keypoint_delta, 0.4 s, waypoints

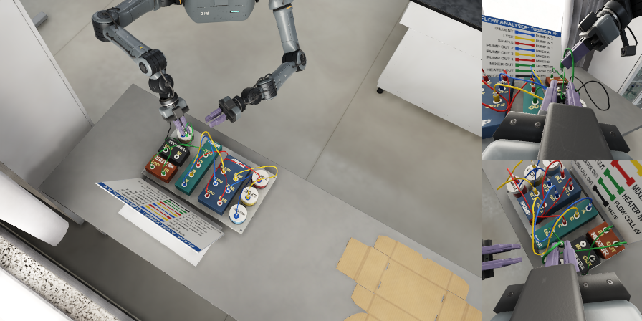R -164 1301 730, 35 82 -46, -80 1 -60, 12. L -67 1325 789, -80 0 -60, -60 0 80, 20. Base. Camera 2249, 4 91 42, 100 -4 0

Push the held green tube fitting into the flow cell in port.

R456550466491500493510499507 L500500500500500500500500500
